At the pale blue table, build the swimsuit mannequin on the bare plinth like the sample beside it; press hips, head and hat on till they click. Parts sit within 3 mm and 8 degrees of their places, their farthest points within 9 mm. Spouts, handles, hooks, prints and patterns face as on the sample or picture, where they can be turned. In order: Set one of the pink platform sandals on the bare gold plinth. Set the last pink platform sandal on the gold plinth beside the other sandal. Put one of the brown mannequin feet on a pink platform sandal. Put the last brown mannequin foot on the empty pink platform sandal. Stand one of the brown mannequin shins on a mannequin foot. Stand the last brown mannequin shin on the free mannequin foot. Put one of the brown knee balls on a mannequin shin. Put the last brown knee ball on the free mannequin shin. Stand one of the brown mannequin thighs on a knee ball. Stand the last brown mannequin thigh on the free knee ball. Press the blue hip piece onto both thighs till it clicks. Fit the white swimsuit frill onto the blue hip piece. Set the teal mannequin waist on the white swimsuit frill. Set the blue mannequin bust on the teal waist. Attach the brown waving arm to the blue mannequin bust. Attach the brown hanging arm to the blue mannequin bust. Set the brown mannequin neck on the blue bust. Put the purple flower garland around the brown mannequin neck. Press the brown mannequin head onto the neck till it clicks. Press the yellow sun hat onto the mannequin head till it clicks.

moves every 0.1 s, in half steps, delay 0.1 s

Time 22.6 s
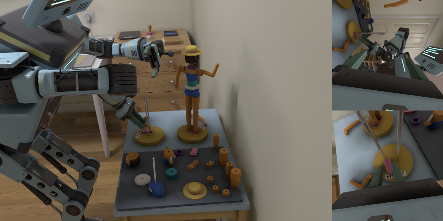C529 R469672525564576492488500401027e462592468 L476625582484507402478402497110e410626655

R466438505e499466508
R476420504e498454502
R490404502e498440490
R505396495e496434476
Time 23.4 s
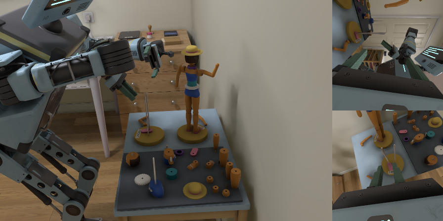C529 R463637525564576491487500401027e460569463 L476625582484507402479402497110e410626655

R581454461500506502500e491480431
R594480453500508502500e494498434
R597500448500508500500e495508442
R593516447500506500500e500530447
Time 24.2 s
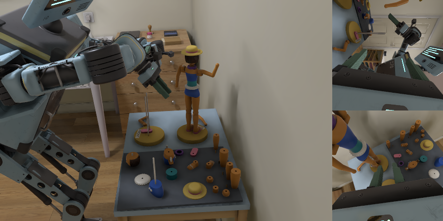C529 R500628505562577485476500403027e457569438 L476625582484507402479402497110e410626655

R565558441502510500500e500536476
R555568449502508500500e501534484
R544578459500506498500
R533586468500506498500
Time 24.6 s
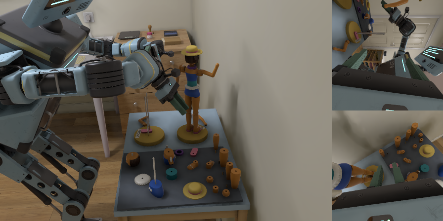C529 R515641492561577481469500405027e457577433 L476625582484507402478402496110e410626655

R526586476
R518590483500502500500e506550511 L500500500
R511588490500502500500e505546515
R506576497e502544514
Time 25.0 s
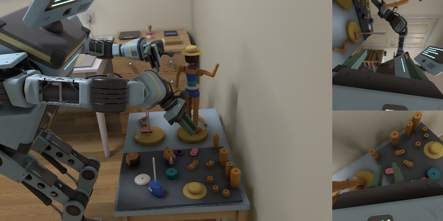C529 R521660486560577478466500406027e458588433 L476625582484507402479402496110e410626655

R500562498e502538510
R500536498
R500516500
hold
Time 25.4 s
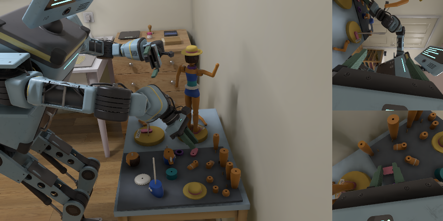C529 R521673485560577478466500406027e459596435 L476625582484507402479402497110e410626655

hold
hold
hold
R500478500
R500456500
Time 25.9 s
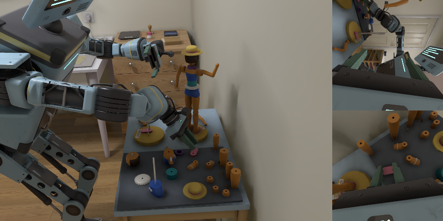C529 R521673486560577478466500406027e459596435 L476625583484507402479402497110e410626655

R498432500e498456488
R494414501500500502500e495444485
R487402506501498504500e494440485
R476402512501498506500e492444485
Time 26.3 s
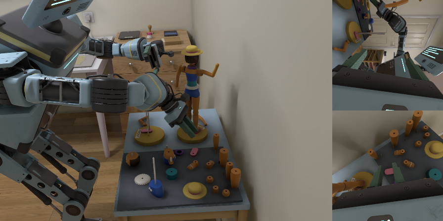C529 R521657486560577479466500406027e458588433 L476625583484507402478402497110e410626655

R464402516501496508500e490444485
R453408522502494510500e488444490 Le502500500
R444414527502492510500e486444490
R436422530502492512500
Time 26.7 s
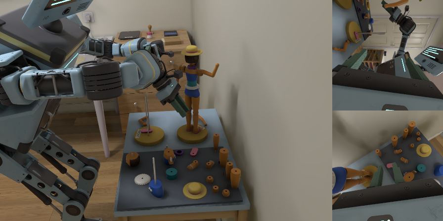C529 R512636490556581482470500405027e456575430 L476625583484507402479402497110e410626655

R429430536504492514500
R425436538505490515500
R420442543505490515500e492460511
R416450548504492514500
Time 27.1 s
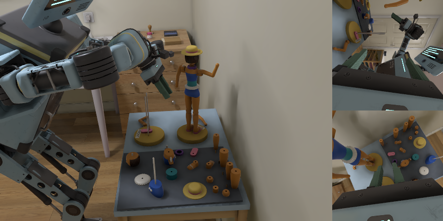C529 R496621497549587488477500403027e454566429 L476625583484507402479402497110e410626655

R413468552502492512500
R412488557502492510500
R416514558e512490551
R426540556503498504500e517504556
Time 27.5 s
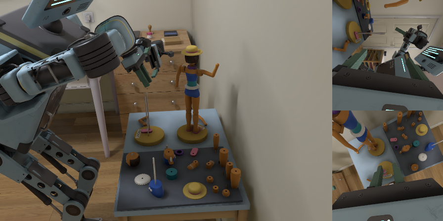C529 R477615509543590493483500402027e454560435 L476625582484507402479402497110e410626655

R441564552e522522559
R456580543500500502500e522530559
R471588535
R482590527
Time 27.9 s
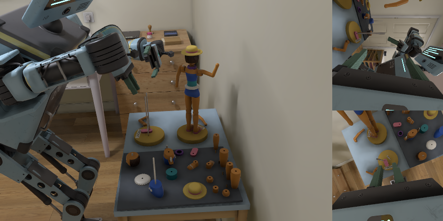C529 R465630519542591493483500401027e458563448 L476625583484507402479402497110e410626655

R489592522
R495592517
R502590514e510550523
R506590511e507550521
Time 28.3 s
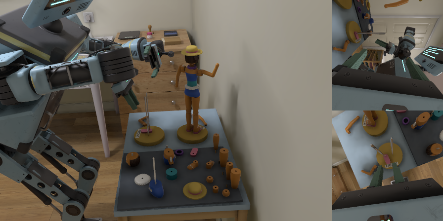C529 R463650524541591493483500401027e461575457 L476625583484507402479402497110e410626655

R508586509e505552519
R509580507e503550518
R509562505
R504548501
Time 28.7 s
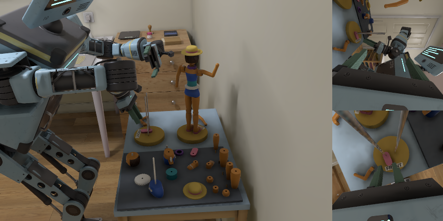C529 R465666526541591493483500401027e462586461 L476625583484507402479402497110e410626655

R502524502
hold
R500500500
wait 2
R504506499
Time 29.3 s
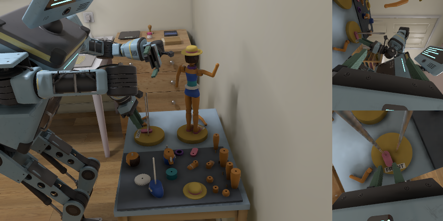C529 R466673526541591493483500401027e462591462 L476625583484507402479402497110e410626655

R506514499500498502500
R508516499
R506516499
R504514499
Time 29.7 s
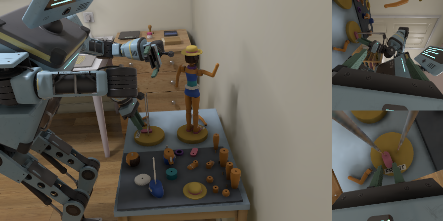C529 R467675526541591494484500401027e462592462 L476625583484507402479402497110e410626655

R504510499
R506508499
R506510499
hold
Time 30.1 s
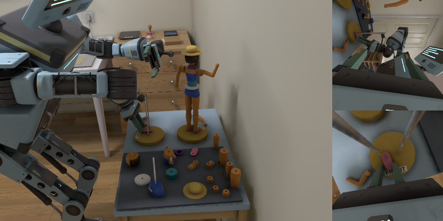C529 R467677526541591494484500401027e462594462 L475625583484507402478402497110e410626655

hold
hold
R504510499500500500494
hold
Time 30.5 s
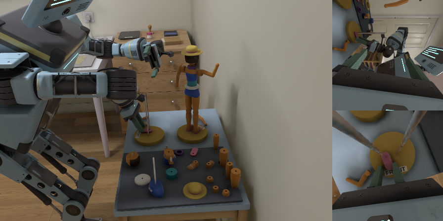C529 R467677526541591493484500401027e462594462 L475625583484507402478402497110e410626655

hold
hold
R505508503502498500500
R505508503502496500500
hold
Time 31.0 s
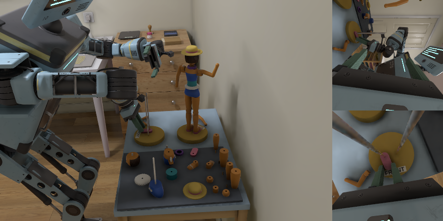C529 R467677525541591492484499401022e462594462 L475625582484507402478402497110e410626655

hold
R507508503504498499503
hold
R500500502
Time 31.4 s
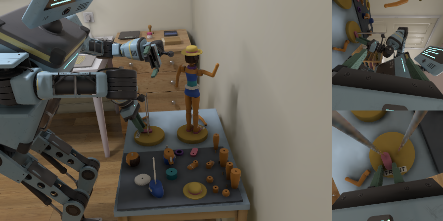C529 R467677525541591494486500401025e462594462 L475625583484507402478402497110e410626655

R494482503e500484502
R486458504e500468502
R482436503e500458498
R488420500e499450492
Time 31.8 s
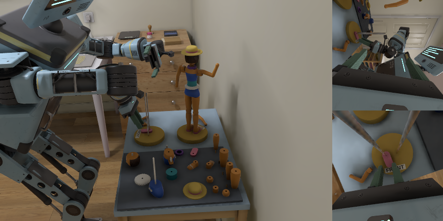C529 R465671526541591494486500401025e462590462 L476625583484507402478402497110e410626655

R496404499e496440488
R499394496
R503390493498502498500
R506392487
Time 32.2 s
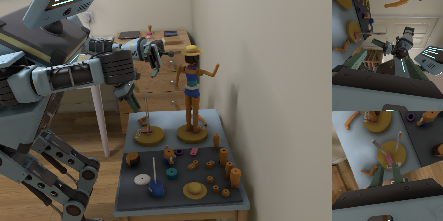C529 R465650526541591495486501401025e462578458 L476625583484507402479402497110e410626655

R507394481500502498500e483434470
R512408462499506494500
R518432438496508490500
R527470419496510488500
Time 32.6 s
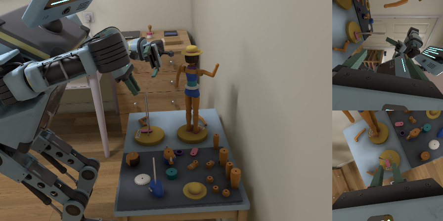C529 R467628519544589492483500402025e458564451 L476625583484507402478402497110e410625655

R543510412496512486500
R557538416496512486500e490518435
R571544426496510488500e489520447
R581540438496510488500
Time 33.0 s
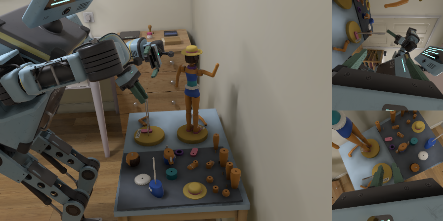C529 R475630503551585487476500403025e455564436 L476625582484507402479402497110e410626655

R589536449496508488500
R593540459496506490500
R592546467499506492500e505530493
R585554474499506492500
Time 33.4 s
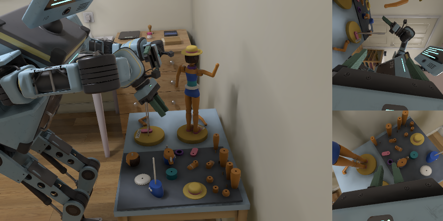C529 R494639491556581481470499405025e455571429 L476625583484507402479402497110e410626655

R574562482499504492500
R565574488
R557578491499502496500e513550520
R548580494e512548522
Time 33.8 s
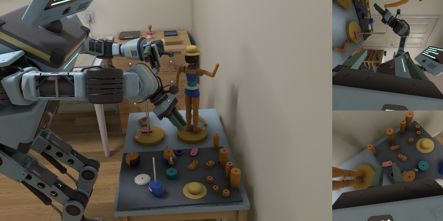C529 R511652487559578479466499406025e457580430 L476625583484507402479402497110e410626655

R540580498e510550523
R533572501e508548523
R523558502e505538519
R513536504e502522512
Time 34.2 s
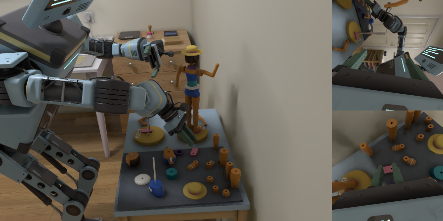C529 R520670485559577478466499406025e459590435 L476625583484507402479402496110e410626655

hold
hold
R500500500
hold
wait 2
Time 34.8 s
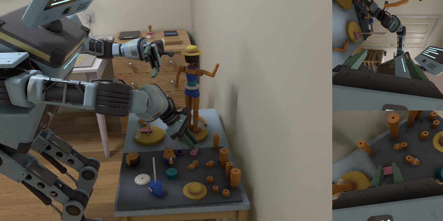C529 R521674485560577478466500406025e459593437 L476625583484507402479402497110e410626655

R500480500500500500503
R500456500
R498430502
R494414503e493442483
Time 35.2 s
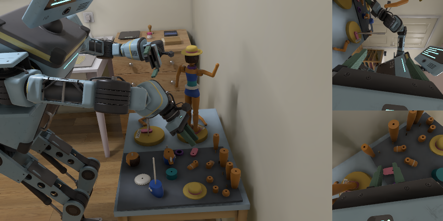C529 R521667485560577478466500406028e459591436 L476625583484507402479402497110e410626655

R485404506500498502500e491436483
R476400512501496506500e489438483
R464402518501496508500e485438484
R455408521502494510500e486444490
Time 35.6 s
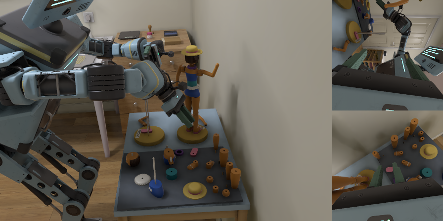C529 R517646487558579480468500405028e457578432 L476625583484507402479402497110e410626655

R446414527504492512500e484446490
R434424531504492514500e485452494
R428428534502492514500e486454498
R425434538502492514500e488460504
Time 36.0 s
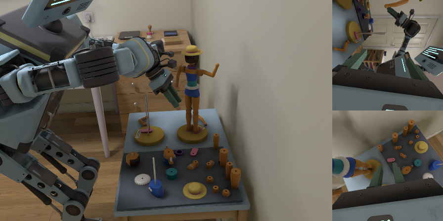C529 R505628493552584485473499404028e454566430 L476625582484507402479402497110e410626655

R420442543504490514500e489462510
R416452548504490514500e492466515
R413468552504492512500e498474527
R412488557504494510500e504480538
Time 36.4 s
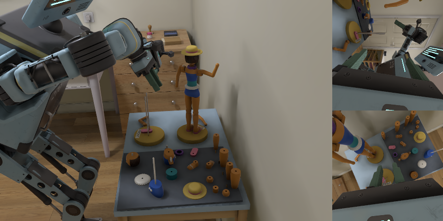C529 R487616503545589491480500402028e452558432 L476625582484507402479402497110e410626655

R418514558501496508500
R426540558
R439564552
R454578544
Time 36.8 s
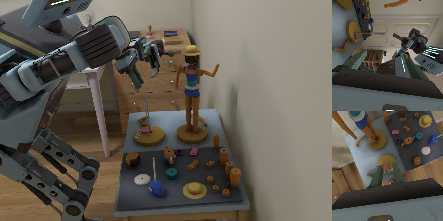C529 R471619514542591493483500401028e454556442 L476625583484507402478402497110e410626655

R471588535502498502500e520538551
R482592527
R491592520
R495592517500500500500
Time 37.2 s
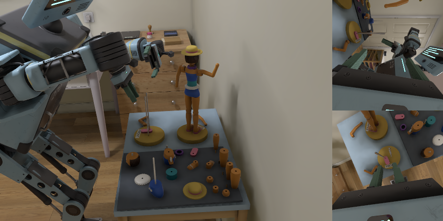C529 R464637522541591493484500401028e459564454 L476625583484507402479402497110e410626655

R500590514
R504588512e508552527 Le500500500
R508586509e506548525
R509582507
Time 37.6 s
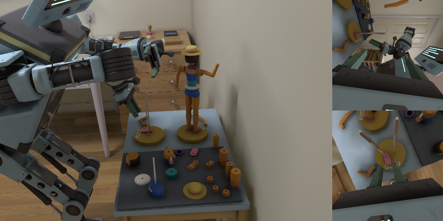C529 R464660525541591493484500401028e462577461 L476625583484507402479402497110e410626655

R509566505
R507546503
R504522501
R500506500
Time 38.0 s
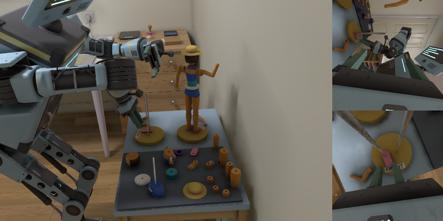C529 R466673526541591493484500401028e462586464 L476625583484507402479402497110e410626655

hold
R500500500
hold
R500500500
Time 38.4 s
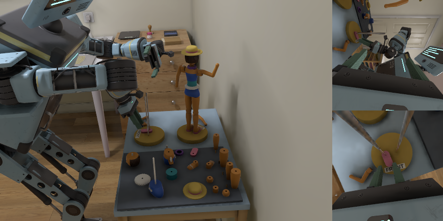C529 R466673526541591493484500401028e462587464 L476625583484507402479402497110e410626655

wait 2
R504506499
R506514499
R506516499
R506514499
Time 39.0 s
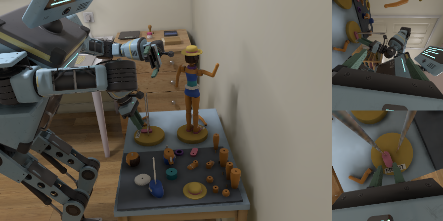C529 R466674526541591493484500401028e462588464 L476625583484507402479402497110e410626655

R506512499
R506512499
R504510499e500498502
R504510499
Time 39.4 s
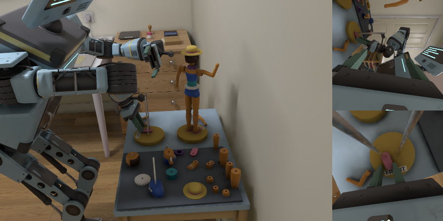C529 R467677526541591493484500401028e462590464 L476625583484507402479402497110e410626655

hold
hold
hold
R504510499500500500493
hold
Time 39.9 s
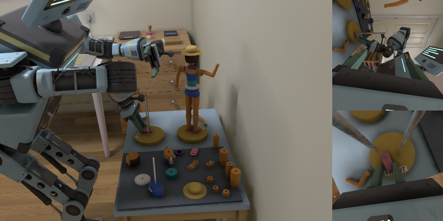C529 R468677526541591493484500401028e462589465 L475625583484507402478402497110e410626655

hold
hold
R505510503502498502500
R505510503502496502500
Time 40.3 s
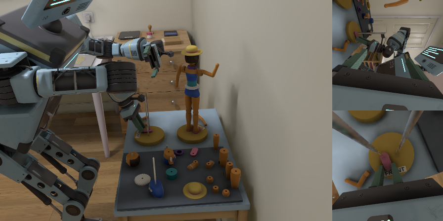C529 R467677525541591492483499401021e462589465 L475625582484507402478402497110e410626655

R505508503504496499500
hold
R505510503502498500500
hold
hold
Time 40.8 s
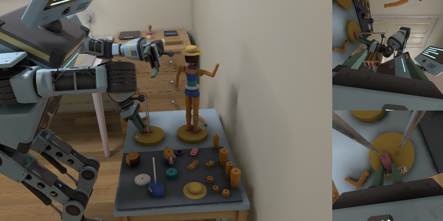C529 R467677525541591493485499401021e462589464 L475625582484507402478402497110e410626655

R505508503502500500503
hold
R500500502
R492482503
